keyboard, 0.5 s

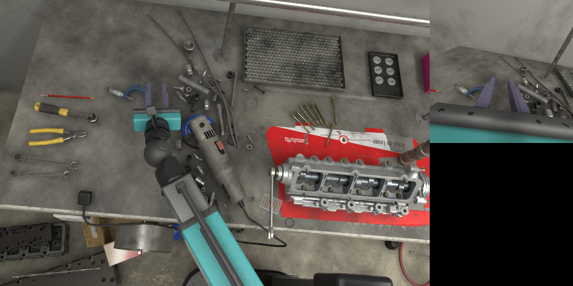R -87 939 523, -9 39 92, 100 3 9, 34. Camera 1941, 9 93 35, 100 -10 0

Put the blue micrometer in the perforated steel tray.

> a28 f30 s10 k9 q2 l2
